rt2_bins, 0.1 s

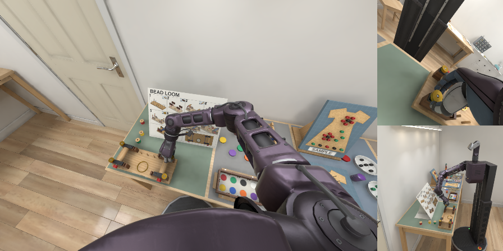R 366 42 88, 0 0 -100, -86 50 0, 21, tips 13 22 104, 20 56 106, 5 56 106, -8 34 55, -18 33 50. Base. Head -8 55. Camera 122 -11 698, 57 -8 -82, -14 -99 0

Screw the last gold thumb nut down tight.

0 128 128 128 128 128 105 237 129 132 126 128 125 127 128 125 127 128 128 128 128 128 128 128 128 128 128 128
